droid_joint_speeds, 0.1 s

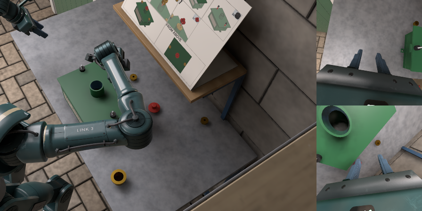R joints 94 57 -99 109 -109 73 -62, 514 -262 163, 37 -4 -93, 82 47 31, 51. L joints 99 44 -110 105 73 -47 -142, 540 131 153, 45 -29 -85, -53 -85 0, 40. Torso joints 405. Base. Camera -130 -688 1173, 49 21 -84, 47 -88 6

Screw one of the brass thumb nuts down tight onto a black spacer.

[0.00, -0.37, -0.09, -0.34, -0.04, 0.08, -0.55, 0.54, 0.00, 0.00, 0.00, 0.00, 0.00, 0.00, 0.00, 0.64, 0.000, 0.000, 0.000, 0.00]
